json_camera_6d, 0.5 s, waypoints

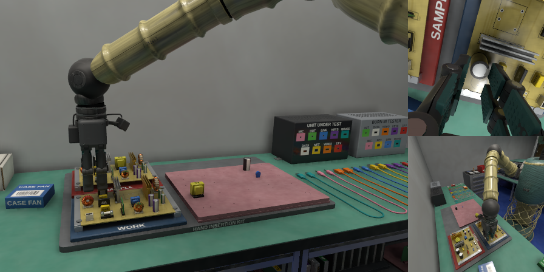R -251 102 766, -3 97 23, 35 22 -91, 27. Camera 359, 3 -97 -23
{"arm": {"position": [-0.251, 0.102, 0.766], "rotation": [0.937, -0.055, 0.344, 0.348, 0.224, -0.911], "gripper": 0.027}}

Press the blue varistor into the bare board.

{"arm": {"position": [-0.215, 0.066, 0.774], "rotation": [0.937, -0.054, 0.345, 0.348, 0.225, -0.910], "gripper": 0.027}}
